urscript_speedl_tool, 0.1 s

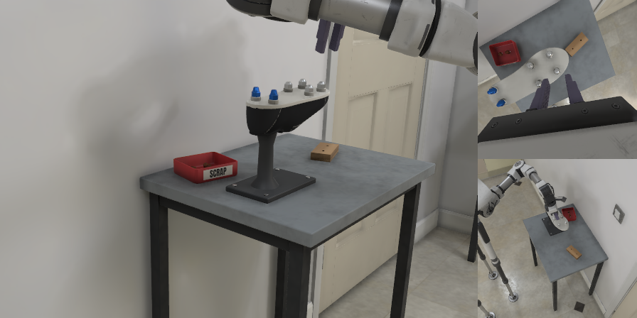R 195 100 1219, -11 96 27, 80 -8 60, 31. Base. Camera 392, 1 28 96, 100 -3 0

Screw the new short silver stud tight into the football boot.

speedl(in_tool([-0.026, -0.008, -0.104, -0.15, 0.51, 0.00]), a=5)
rq_move(183)
set_base([0.000, 0.000, 0.00])
